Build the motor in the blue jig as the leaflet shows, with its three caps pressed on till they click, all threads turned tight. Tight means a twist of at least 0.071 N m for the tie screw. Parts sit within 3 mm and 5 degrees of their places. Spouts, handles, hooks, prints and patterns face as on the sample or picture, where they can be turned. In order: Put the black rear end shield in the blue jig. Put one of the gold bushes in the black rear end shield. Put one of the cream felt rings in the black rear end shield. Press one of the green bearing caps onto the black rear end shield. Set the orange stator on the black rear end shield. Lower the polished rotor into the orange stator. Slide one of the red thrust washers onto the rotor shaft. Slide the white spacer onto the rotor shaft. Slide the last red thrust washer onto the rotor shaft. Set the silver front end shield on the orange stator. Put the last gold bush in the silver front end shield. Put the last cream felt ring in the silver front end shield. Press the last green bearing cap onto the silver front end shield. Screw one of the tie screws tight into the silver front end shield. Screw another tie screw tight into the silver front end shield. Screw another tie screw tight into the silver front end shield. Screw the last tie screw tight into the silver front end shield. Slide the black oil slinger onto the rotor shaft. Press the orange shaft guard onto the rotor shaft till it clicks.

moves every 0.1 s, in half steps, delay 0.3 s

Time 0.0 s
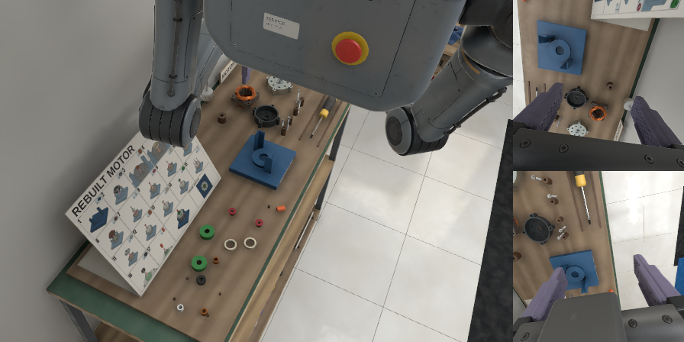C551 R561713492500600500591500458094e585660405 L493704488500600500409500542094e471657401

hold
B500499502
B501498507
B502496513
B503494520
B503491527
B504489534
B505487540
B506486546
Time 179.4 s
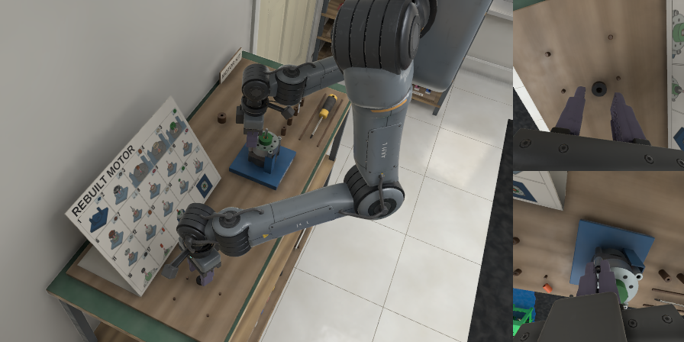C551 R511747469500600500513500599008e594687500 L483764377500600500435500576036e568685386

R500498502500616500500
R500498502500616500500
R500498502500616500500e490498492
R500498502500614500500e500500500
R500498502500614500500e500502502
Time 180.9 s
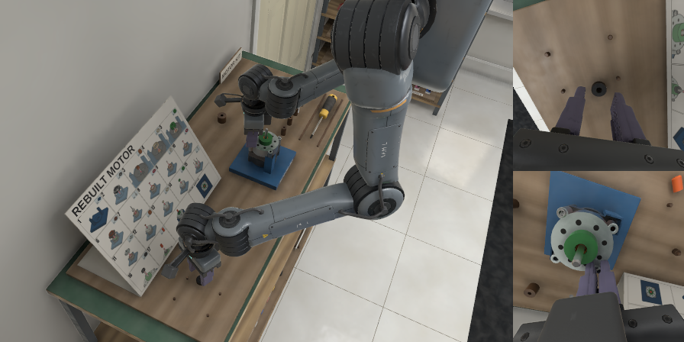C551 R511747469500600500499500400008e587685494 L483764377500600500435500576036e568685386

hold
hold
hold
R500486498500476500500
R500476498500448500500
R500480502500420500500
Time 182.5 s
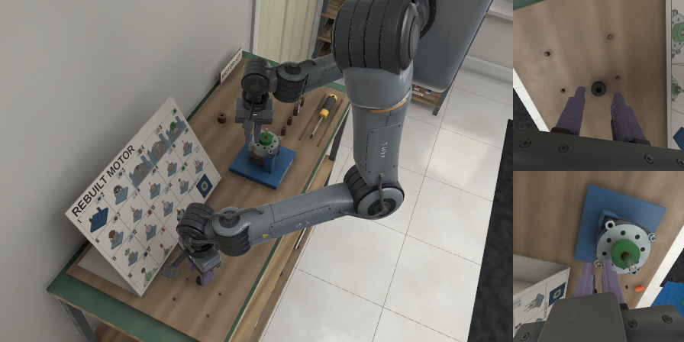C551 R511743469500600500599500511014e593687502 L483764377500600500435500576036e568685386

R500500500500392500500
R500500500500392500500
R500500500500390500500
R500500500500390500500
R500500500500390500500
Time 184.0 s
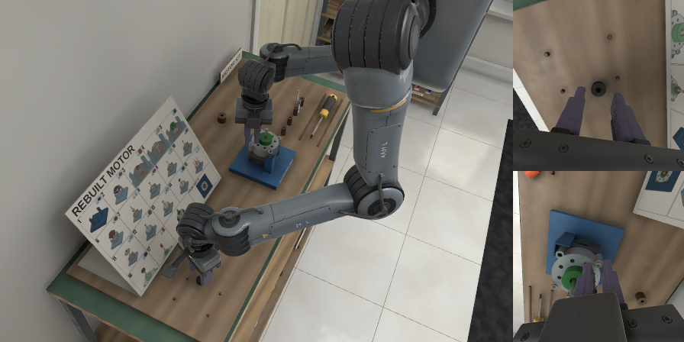C551 R511743469500600500401500489014e592686495 L483764377500600500435500576036e568685386

R500502500500392500500e498500498
R502504500500396500500e497500503
R500514500500416500500e494500519
R500524500500440500493e489500530
R502518502500468500500e491500523
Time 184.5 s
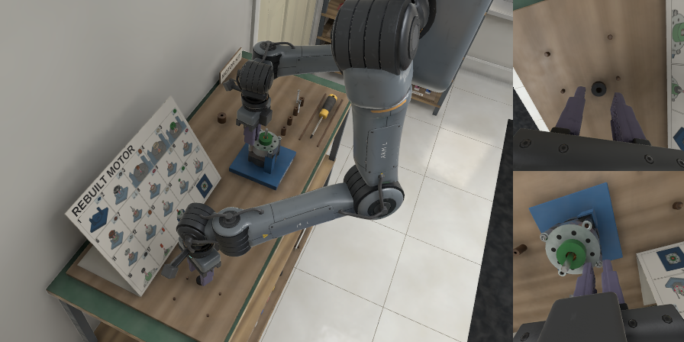C551 R511744469500600500459500409014e588686493 L483764377500600500435500576036e568685386

Re496500507
hold
hold
hold
R500500500500504500500
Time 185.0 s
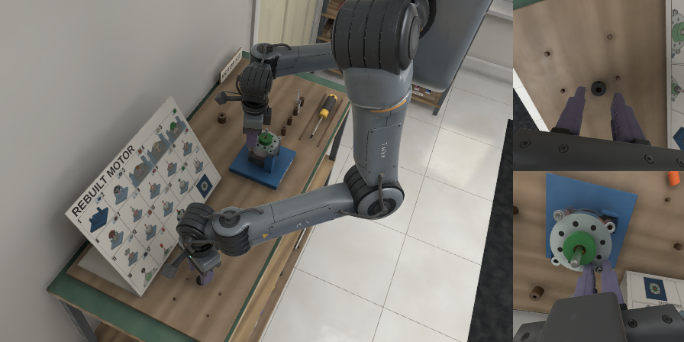C551 R511747469500600500495500400008e586686498 L483764377500600500435500576036e568685386

R500500500500526500497
R500500500500552500500
R500500500500580500500
R500500500500600500500
R500500500500610500500
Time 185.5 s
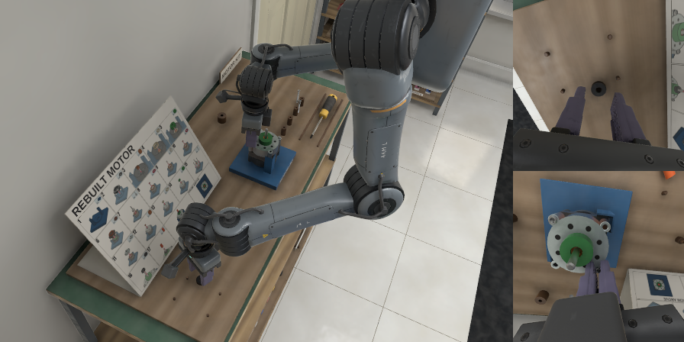C551 R511747469500600500482500402008e587686498 L483764377500600500435500576036e568685386

R500500500500612500500
R500500500498612500500
R500500500498610500500
R500500500500610500500
R500500500500612500500
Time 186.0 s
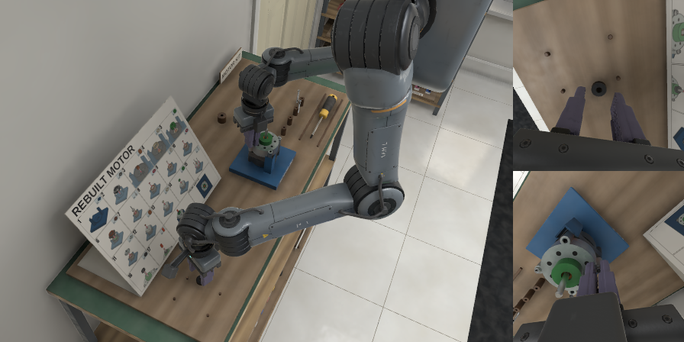C551 R511747469500600500408500460007e593687499 L483764377500600500435500576036e568685386

R500500500500612500500
R500500500500612500500
R500500500500612500500
R500500500500610500500
R500500500500610500500
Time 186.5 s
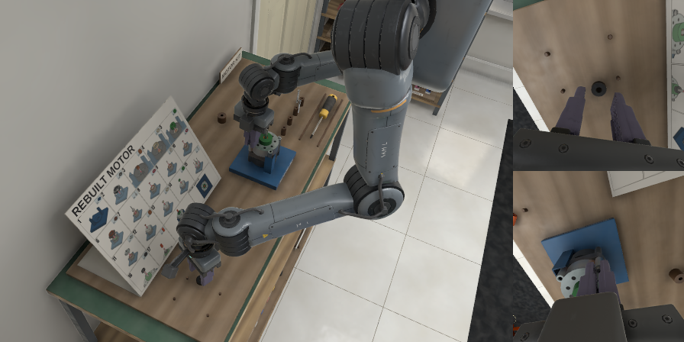C551 R511747469500600500414500552007e596687500 L483764377500600500435500576036e568685386

R498500502500612500500
R500500502500612500500
R500500502500612500500
R500500502500612500500
R500500502500612500500
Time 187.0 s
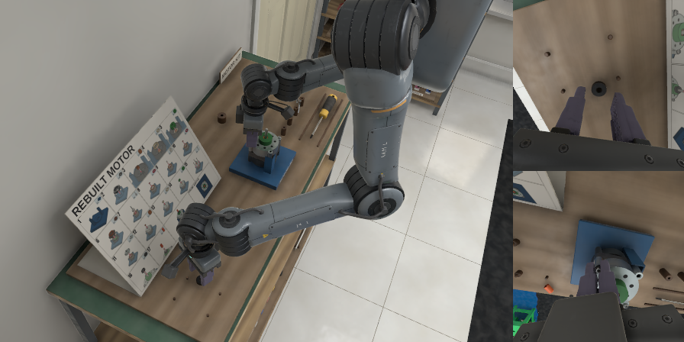C551 R511747469500600500514500599007e596687500 L483764377500600500435500576036e568685386

R500500502500612500500
R500500502500612500500
R500500502500612500500
R500500502500610500500
R500500502500610500500
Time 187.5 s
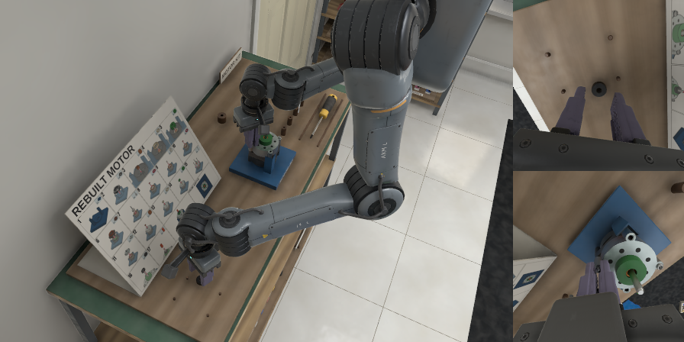C551 R511747469500600500594500535007e592687499 L483764377500600500435500576036e568685386

R500500502500604500506
R500500502500586500500e495498493
R500500502500562500500
R500500502500532500500
R499498496500510500500
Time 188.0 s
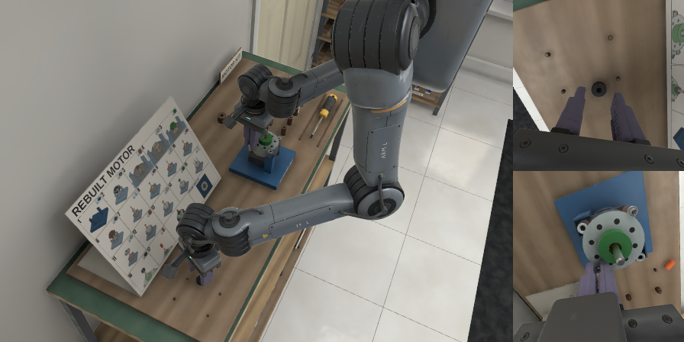C551 R511747469500600500579500439007e586686495 L483764377500600500435500576036e568685386

hold
hold
hold
hold
R500500500500500500493
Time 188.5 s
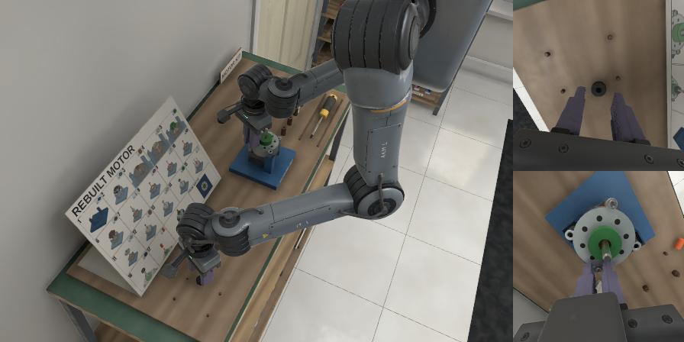C551 R511747469501600500564500423013e586685495 L483764377500600500435500576036e568685386

hold
hold
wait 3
R500500500500510500500e508502502
R500500500500530500500e508502502
R500500500500552500500
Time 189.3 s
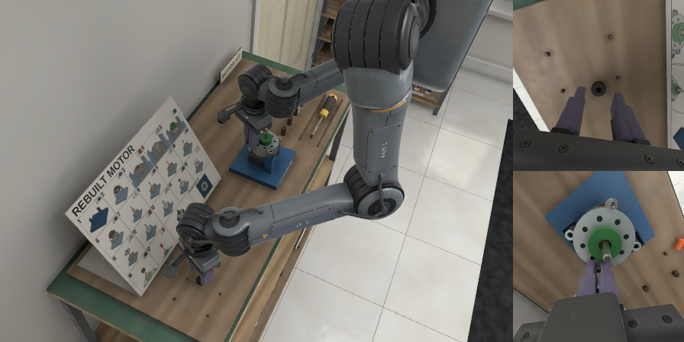C551 R511747469501600500564500424008e586685495 L483764377500600500435500576036e568685386

R500500500500570500500e500500498
R500500500500572500500
R500500502500560500500e500502500
R500500500500538500506
hold
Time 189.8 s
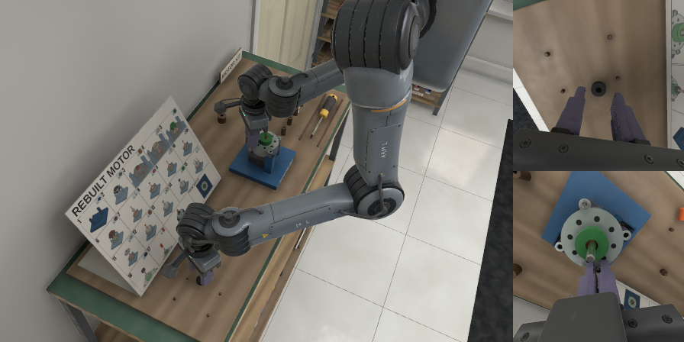C551 R511747469500600500527500404008e587685495 L483764377500600500435500576036e568685386

R500500500500504500500
hold
hold
hold
hold
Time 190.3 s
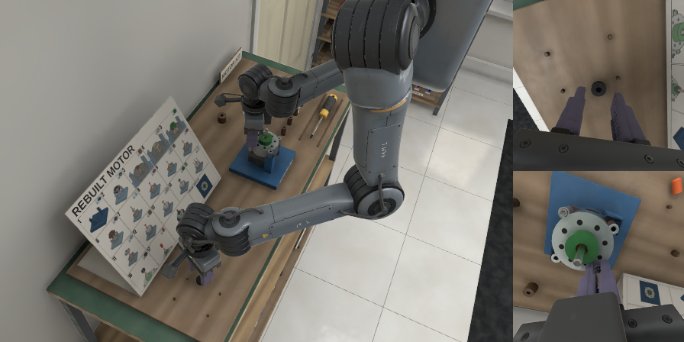C551 R511747469500600499504499400014e586686495 L483764377500600500435500576036e568685386

hold
R500488500500476500500
R500476500500448500500
R500480502500420500500
R500492500500402500500
R500498500500394500500
R500500500500392500500
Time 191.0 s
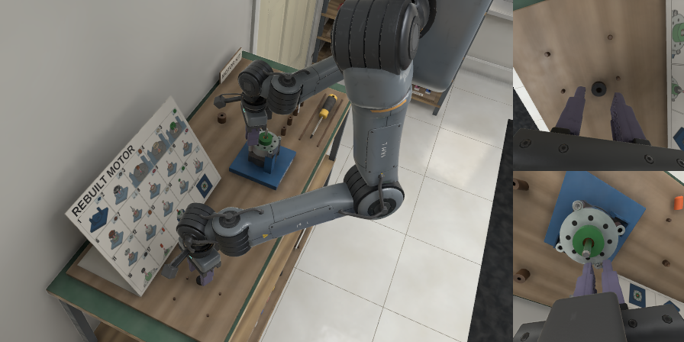C551 R511744469500600500530500405014e586686499 L483764377500600500435500576036e568685386

R500500500500390502500
R500500500498390500500
R502500500498390500500
R500500500500390500500
R500500500500390500500
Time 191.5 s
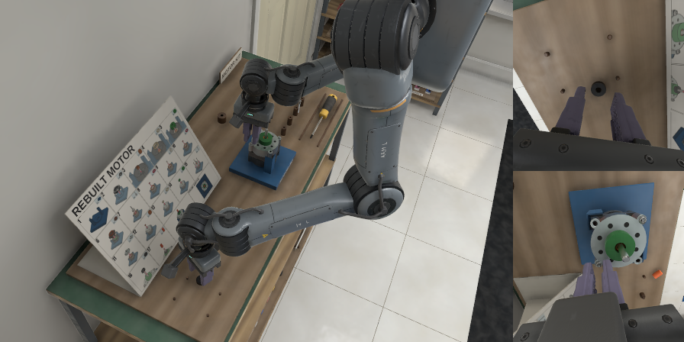C551 R511743469500600501594500466014e591687502 L483764377500600500435500576036e568685386

R498500500500392500500
R498500498500392500500
R500500498500390500500
R500500500498390500500
R500500500498390500500
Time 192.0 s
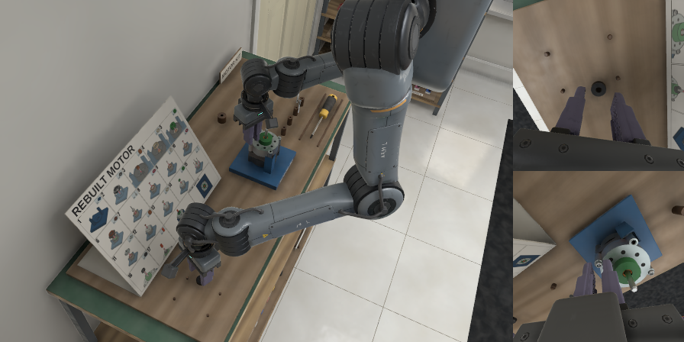C551 R511743469500600501576500565014e595687501 L483764377500600500435500576036e568685386

R500500500500390500500
R500500500500392500500
R500500500500392500500
R500500500500390500500
R500502500500392500500
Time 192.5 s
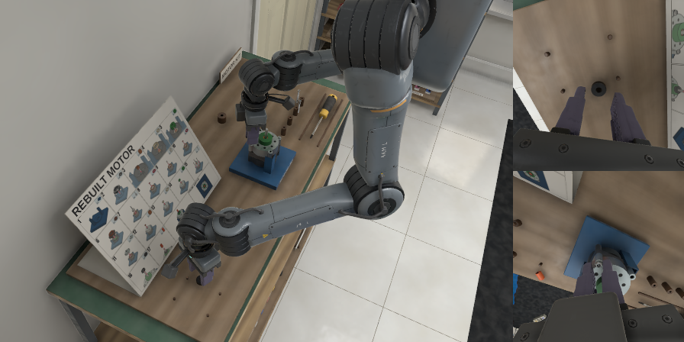C551 R511743469500600500472500596014e596687499 L483764377500600500435500576036e568685386

R500506500500396500500
R500514500500416500500
R500522500500440500493
R500516500500468500500
R500506500
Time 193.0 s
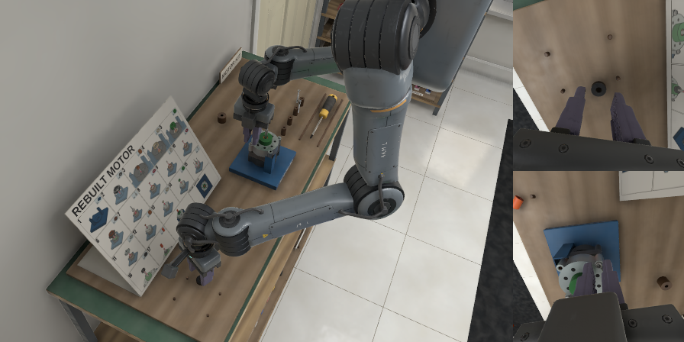C551 R511744469500600500404500528014e594687497 L483764377500600500435500576036e568685386

hold
R500500500500506500500
R500500500500528500497
R500500500500554500504
R500500500500584500500
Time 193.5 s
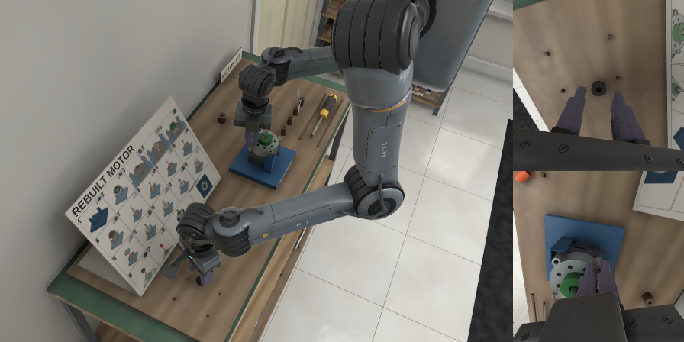C551 R511747469500600500400500508008e592687498 L483764377500600500435500576036e568685386

R498500500500604500500
R498500500500614500500
R498500500500616500500
R500500500500616500500
R500500500500616502500
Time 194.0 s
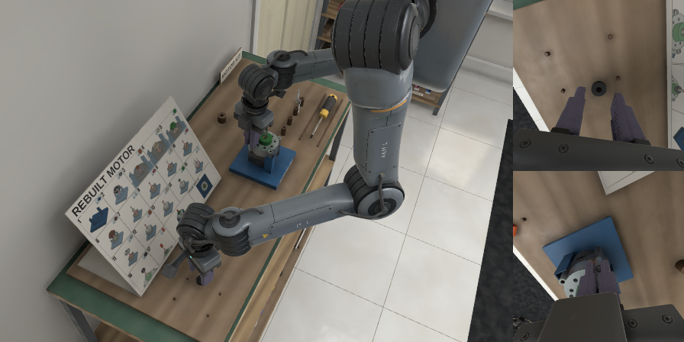C551 R511747469500600500429500570008e595687499 L483764377500600500435500576036e568685386

R500500500500616500500
R500500500500614500500
R500500500500614500500
R500500500500616500500
R500500500500616500500
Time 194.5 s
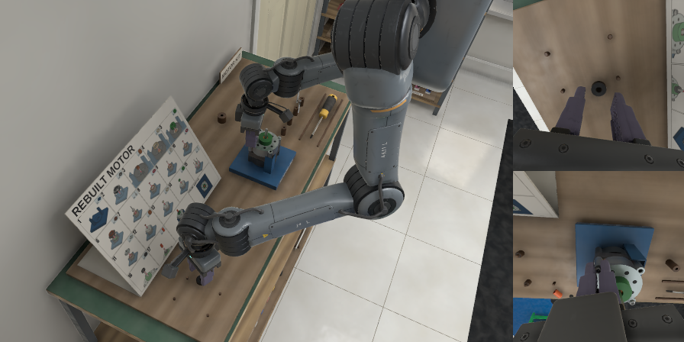C551 R511747469500600500529500596008e596687500 L483764377500600500435500576036e568685386

R500500500500616500500
R500500500500616500500
R500500500500616500500
R500500500500614500500
R500500500500610502510
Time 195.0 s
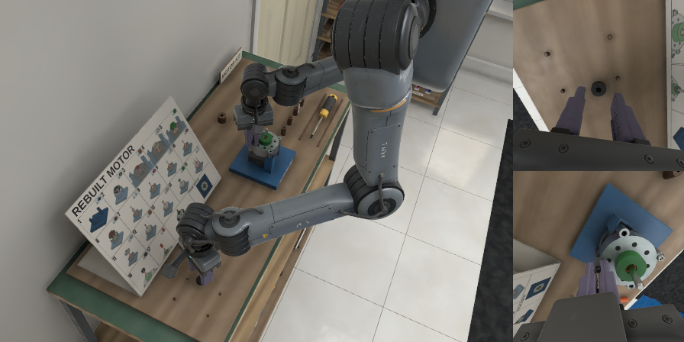C551 R511747469500600500598500518008e594687500 L483764377500600500435500576036e568685386

R498500500500590500505e491498494
R498500500500564500500
R500500500502536500500
hold
R500502500500502500500
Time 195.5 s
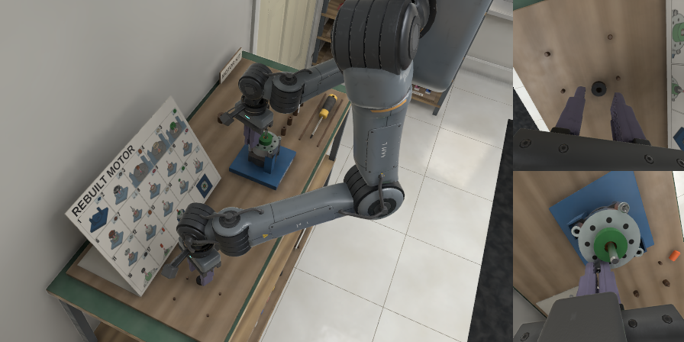C551 R511747469501600500572499431008e590686497 L483764377500600500435500576036e568685386

hold
R500500500
hold
hold
hold
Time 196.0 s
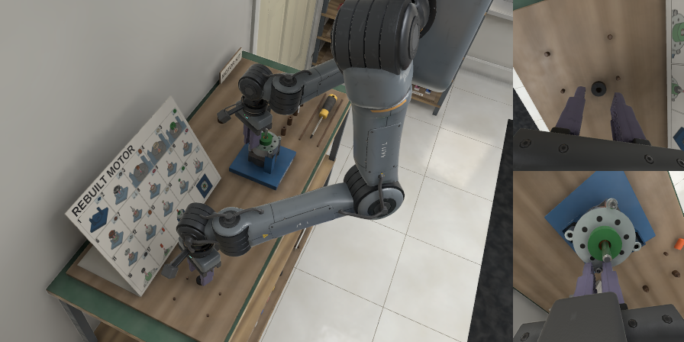C551 R511747469500600500564500423013e589686497 L483764377500600500435500576036e568685386

R500500500500500500494
hold
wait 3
R500500500500500500497
R500500500500510500500
R500500500500530500500
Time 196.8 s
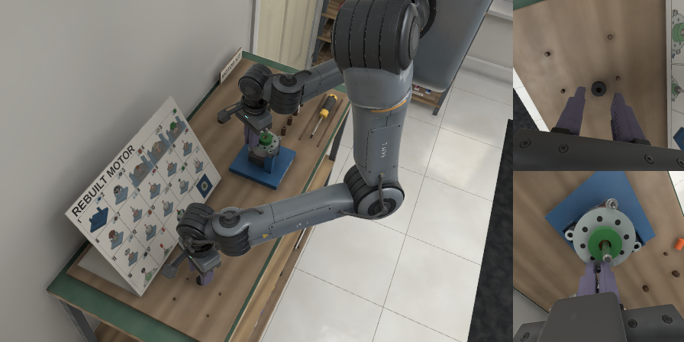C551 R511747469500600500564500424008e589686497 L483764377500600500435500576036e568685386

R500500500500552500500
R500500500500572500500
R500500500500574500500e490498492
R500500500500560500500
R500500500500538500506e500500500
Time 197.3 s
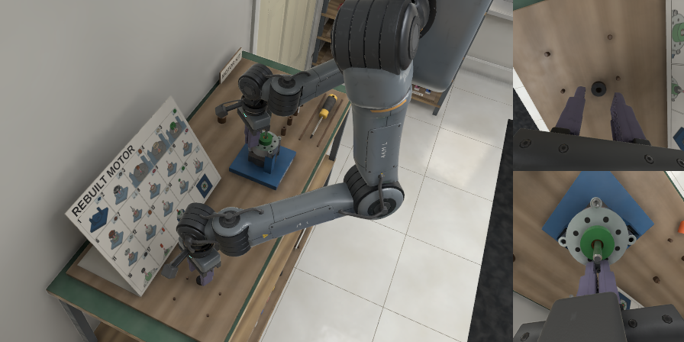C551 R511747469500600500541500409007e588686496 L483764377500600500435500576036e568685386

R500500500500518500500
hold
hold
hold
R500500500
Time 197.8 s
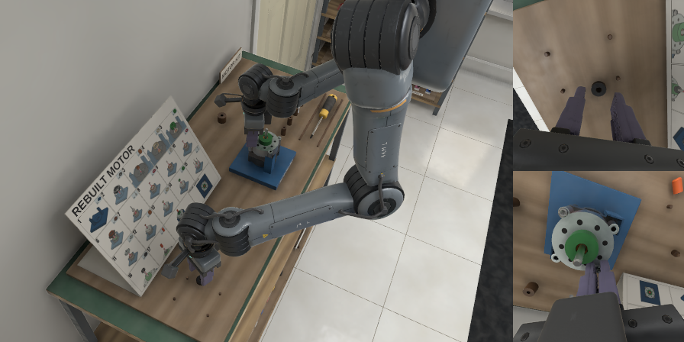C551 R511747469500600500504500400013e587686495 L483764377500600500435500576036e568685386

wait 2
R500486500500474500500
R500476500500446500500
R499482504500422500500
R500492500500402500500
R500498498500392500500
R500500498500392500500
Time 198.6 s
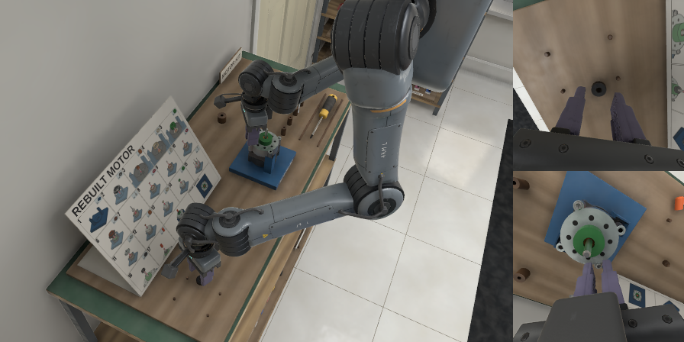C551 R511744469500600500531500405013e587686499 L483764377500600500435500576036e568685386

R500500502500392500500
R500500500500390500500
R500500500500390500500
R500500500498390500500
R500500500498392500500
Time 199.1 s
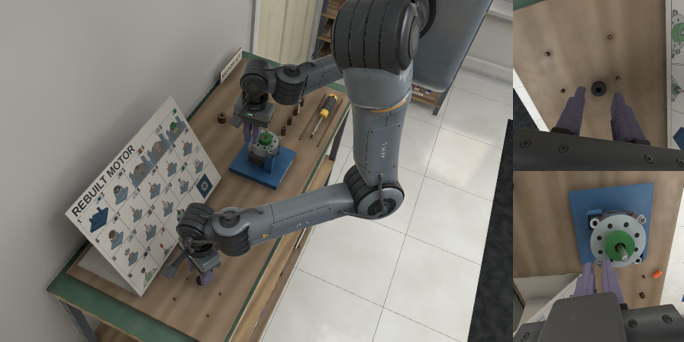C551 R511743469500600501597500476013e591687502 L483764377500600500435500576036e568685386

R500500500500392500500
R500500500500390500500
R500500500500390500500
R500500498500390500500
R498500500500390500500
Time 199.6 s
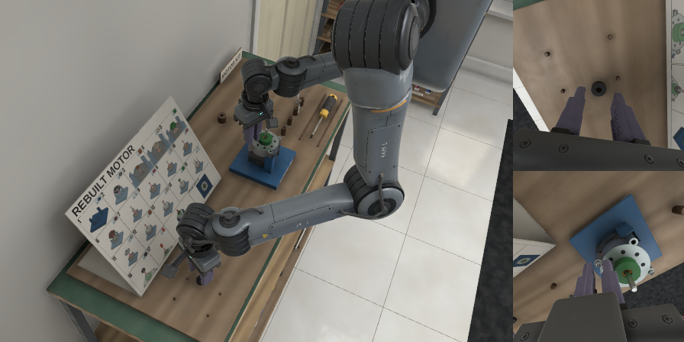C551 R511743469500600500569500572013e595687501 L483764377500600500435500576036e568685386

R498500500500390500500
R500500500500392500500
R502500500500392500500
R500500500500390500500
R500502500500392500500
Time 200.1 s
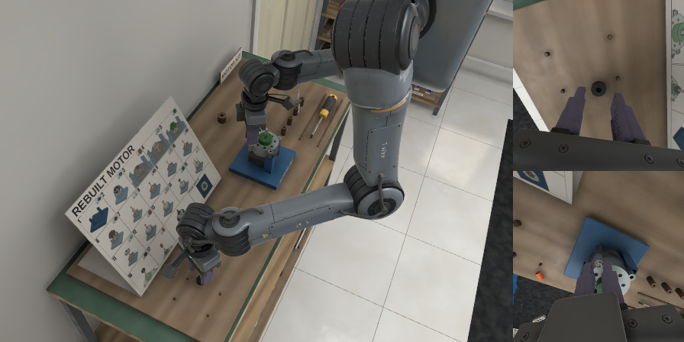C551 R511743469500600500472499596013e596687499 L483764377500600500435500576036e568685386

R500506500500396500500
R500514500500416498500
R500522500500440498493
R500516500500470500500
R502506500500490500500
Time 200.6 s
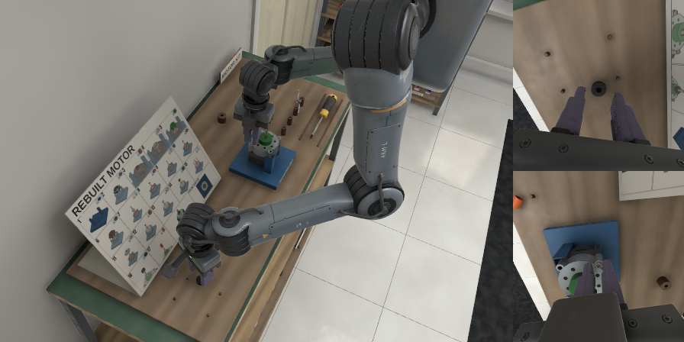C551 R511744469499600500404499528013e594687497 L483764377500600500435500576036e568685386

hold
hold
hold
R500500498500506500497
R500500498500528500500
R500500498500554500500
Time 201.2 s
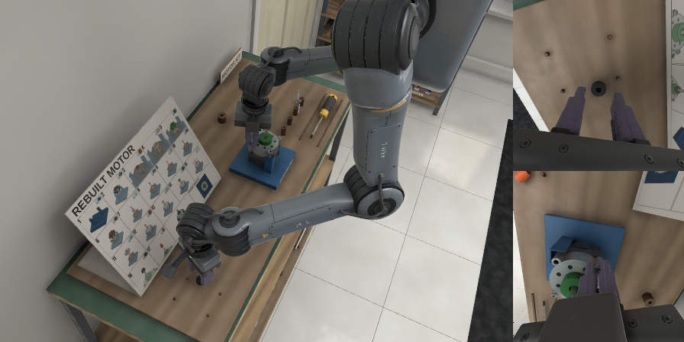C551 R511747469500600500400500508008e592687498 L483764377500600500435500576036e568685386

R498500498500584500500
R498500500498606500500
R498500500498614502504
R500500500500616502500
R500500502500616500500
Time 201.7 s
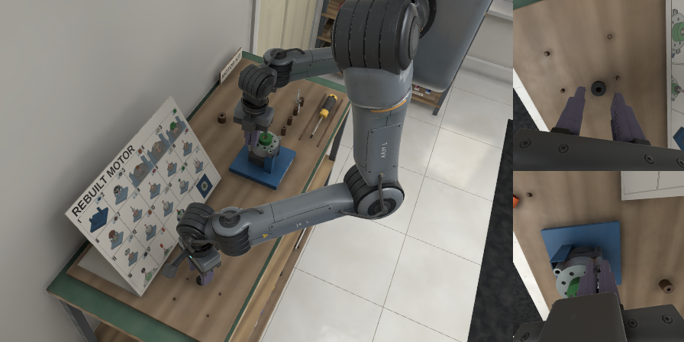C551 R511747469500600501410500544008e594687499 L483764377500600500435500576036e568685386

R500500500500616498500
R500500500500616500500
R500500500500616500500
R500500500500616500500
R500500500500616500500
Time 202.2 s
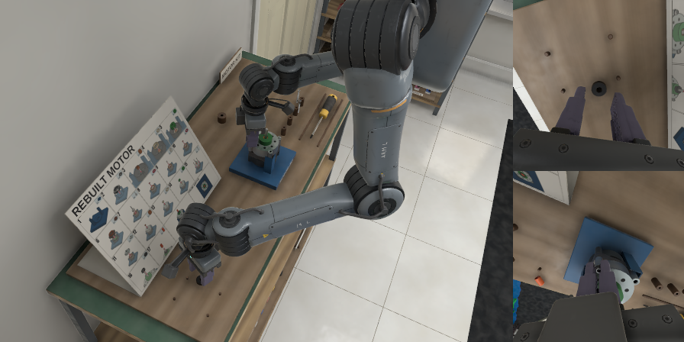C551 R511747469500600500497500600008e596687500 L483764377500600500435500576036e568685386

R500500500500616500500
R500500500500616500500
R500500500500616500500
R500500502500614500500
R500500502500614500500
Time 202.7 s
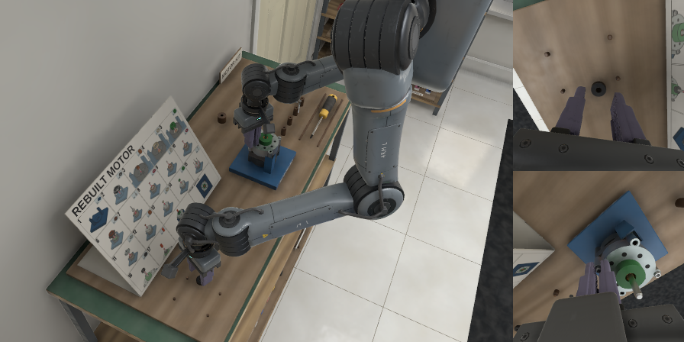C551 R511747469500600500581500558008e595687500 L483764377500600500435500576036e568685386

R500500500500610500510e488498491
R498500500500590500505
R498500500502566500500
R498500500502536500500
hold
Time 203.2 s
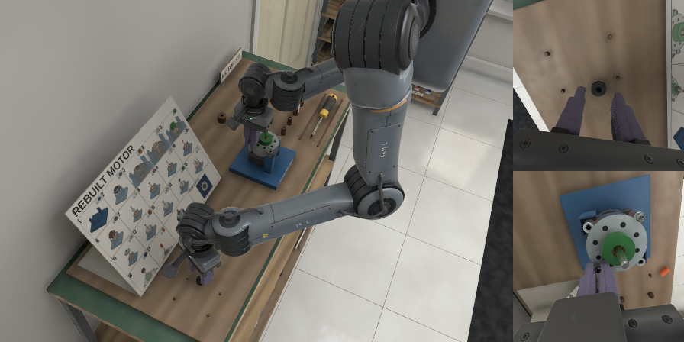C551 R511747469501600500585499447008e591686498 L483764377500600500435500576036e568685386

hold
hold
hold
hold
R500486500500476500500
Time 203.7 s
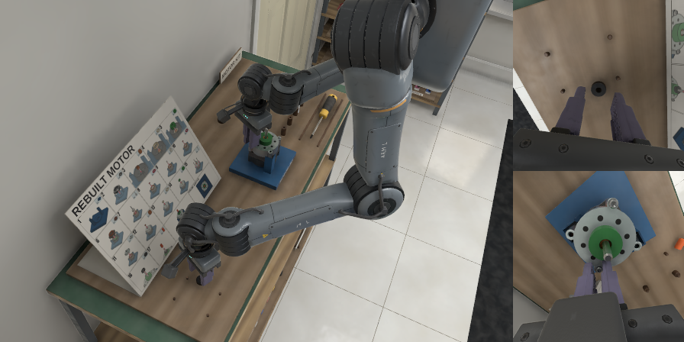C551 R511747469500600500565500424013e589686497 L483764377500600500435500576036e568685386

R500474500500446500500
R502478502500420500500
R502486500498402500500
R500490498498392500500
R500492500500392500500
R500492502500392500500
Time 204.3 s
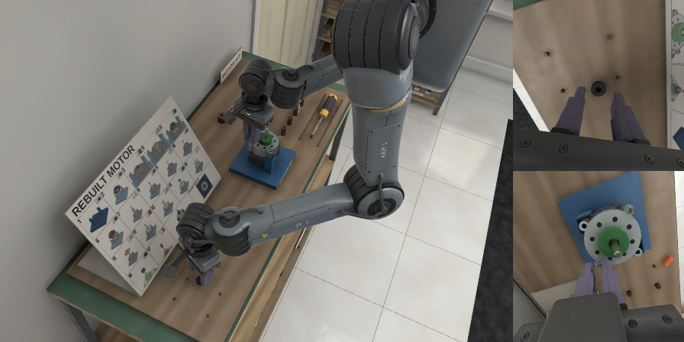C551 R511743469500600501588500452013e590686502 L483764377500600500435500576036e568685386

R500490500500398500500
R500474498500424500500
R502460502500454500500
R507462514500478500500
R518474529500492500510
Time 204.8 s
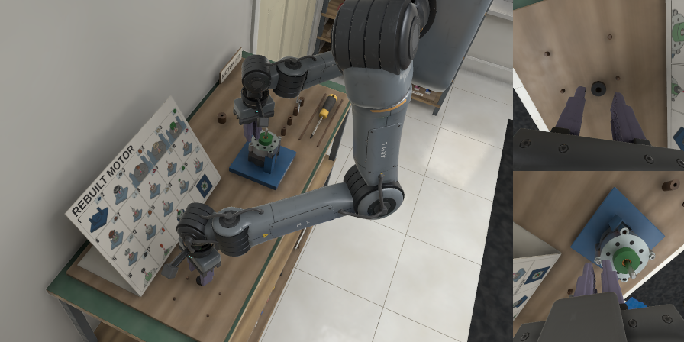C551 R511741469500600500587500549013e594687503 L483764377500600500435500576036e568685386

R532488548
R542500567498498500500
R550512577498496500500
R554522580500496500500
R555530582502496498500
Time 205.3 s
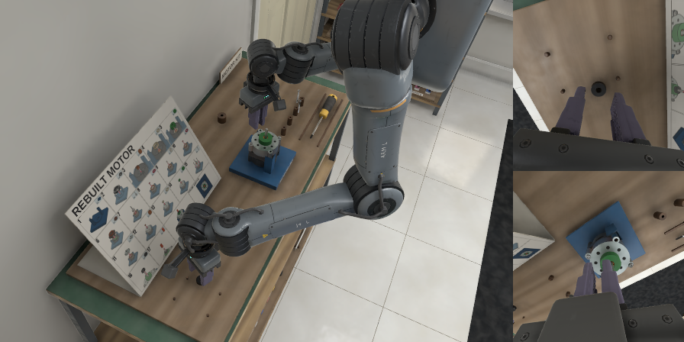C551 R515733475500600500574500567013e599687507 L483764377500600500435500576036e568685386

R553534584502496498500
R551534581500496500500
R553536582500496500500
R551536581500496500500
R550534581502496500500
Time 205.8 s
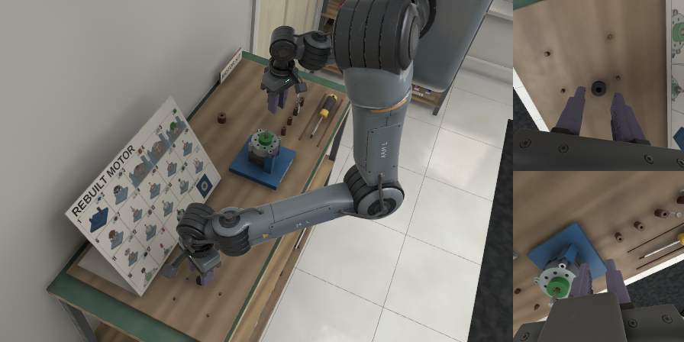C551 R528738495500600500571500570023e619685508 L483764377500600500435500576036e568685386

R550534577502496500500
R547532572500496500500
R537524555
R524516538502498500500
R512508519
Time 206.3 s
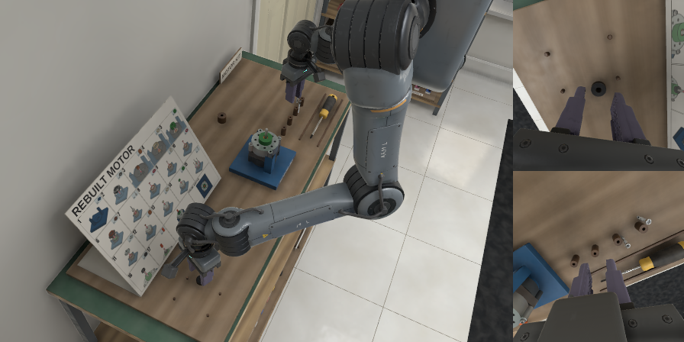C551 R544748520500600500568500573023e630682494 L483764377500600500435500576036e568685386

hold
hold
R498500500
hold
hold
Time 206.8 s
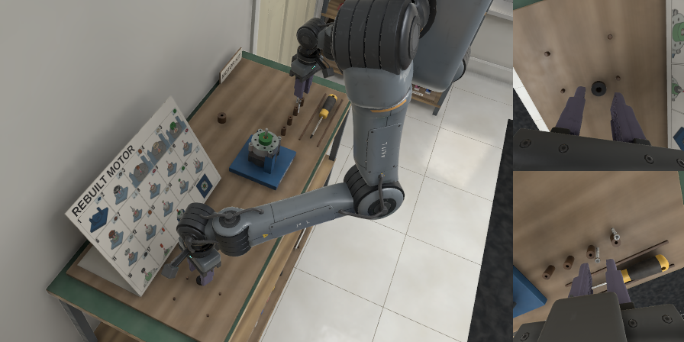C551 R550752529500600500567500575023e629681487 L483764377500600500435500576036e568685386

hold
R498500502
hold
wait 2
R501518496
R501536494500498500500
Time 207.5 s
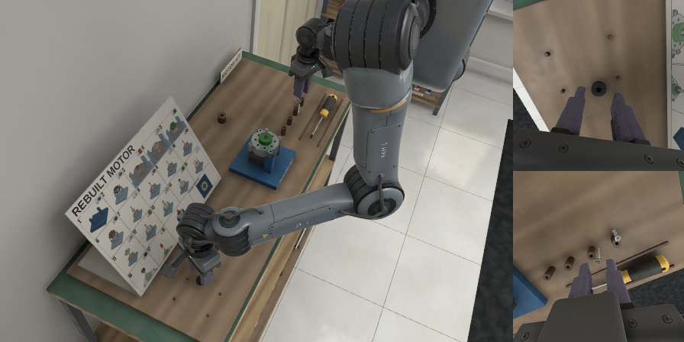C551 R550752529500600500567500574023e629682488 L483764377500600500435500576036e568685386

R501536496
R500526500
R500514500
R500504500
hold
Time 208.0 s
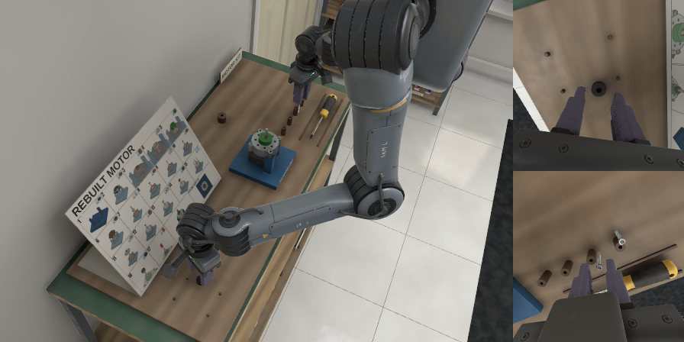C551 R550759528500600500566500575023e628682487 L483764377500600500435500576036e568685386

R500500500500500500484
hold
hold
hold
hold
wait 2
